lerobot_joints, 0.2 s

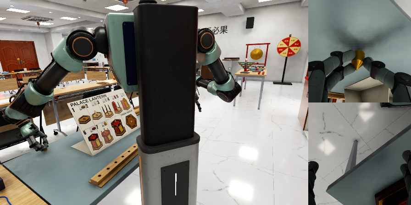R joints -1 40 102 41 -98 -82, 412 -418 835, 0 0 -100, 0 100 0, 126, tips 0 -75 146, 12 74 147, -12 74 147. L joints 16 45 50 64 -100 131, 380 514 783, -18 -47 -87, 94 -35 0, 10, tips 0 13 145, 12 -14 146, -12 -13 146. Torso joints 742. Base. Camera -606 221 1249, 91 -32 -28, -34 -94 -3
{"right_j1.pos": -1.0, "right_j2.pos": 40.1, "right_j3.pos": 102.5, "right_j4.pos": 40.7, "right_j5.pos": -98.5, "right_j6.pos": -82.0, "right_grip.pos": 100, "right_thumb_x.pos": 0.0, "right_thumb_y.pos": -74.9, "right_thumb_z.pos": 145.6, "right_index_x.pos": 11.5, "right_index_y.pos": 73.7, "right_index_z.pos": 146.7, "right_middle_x.pos": -11.5, "right_middle_y.pos": 73.7, "right_middle_z.pos": 146.7, "left_j1.pos": 16.3, "left_j2.pos": 44.7, "left_j3.pos": 49.6, "left_j4.pos": 63.5, "left_j5.pos": -99.6, "left_j6.pos": 131.1, "left_grip.pos": 8, "left_thumb_x.pos": 0.0, "left_thumb_y.pos": 13.3, "left_thumb_z.pos": 144.6, "left_index_x.pos": 11.5, "left_index_y.pos": -14.4, "left_index_z.pos": 146.1, "left_middle_x.pos": -11.5, "left_middle_y.pos": -13.1, "left_middle_z.pos": 145.5, "t1.pos": 741.6, "forward.pos": 0.0, "left.pos": 0.0, "turn_left.pos": 0.0}

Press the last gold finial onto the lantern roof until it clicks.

{"right_j1.pos": -1.0, "right_j2.pos": 40.0, "right_j3.pos": 102.4, "right_j4.pos": 40.6, "right_j5.pos": -98.5, "right_j6.pos": -82.0, "right_grip.pos": 100, "right_thumb_x.pos": 0.0, "right_thumb_y.pos": -74.9, "right_thumb_z.pos": 145.6, "right_index_x.pos": 11.5, "right_index_y.pos": 73.6, "right_index_z.pos": 146.8, "right_middle_x.pos": -11.5, "right_middle_y.pos": 73.6, "right_middle_z.pos": 146.8, "left_j1.pos": 17.4, "left_j2.pos": 43.9, "left_j3.pos": 46.5, "left_j4.pos": 62.0, "left_j5.pos": -98.6, "left_j6.pos": 129.0, "left_grip.pos": 0, "left_thumb_x.pos": 0.0, "left_thumb_y.pos": 2.6, "left_thumb_z.pos": 140.3, "left_index_x.pos": 11.5, "left_index_y.pos": -3.6, "left_index_z.pos": 142.1, "left_middle_x.pos": -11.5, "left_middle_y.pos": -5.4, "left_middle_z.pos": 142.7, "t1.pos": 741.6, "forward.pos": 0.0, "left.pos": 0.0, "turn_left.pos": 0.0}
